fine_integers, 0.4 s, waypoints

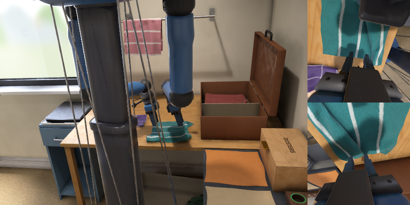R 379 -111 835, 5 -25 -97, 98 21 0, 33. L 349 30 835, 4 -19 -98, -98 -21 0, 33. Base. Camera -895 -507 1516, 85 37 -38, 37 -93 -8
37929,-11142,83465,18468,22776,-2396,3311,34918,2970,83473,23394,-18913,2286,3341,0,0,0

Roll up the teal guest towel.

50108,-9117,82460,18464,22783,-2446,3311,47051,5518,82414,23420,-18922,2244,3341,-1,-15,-2
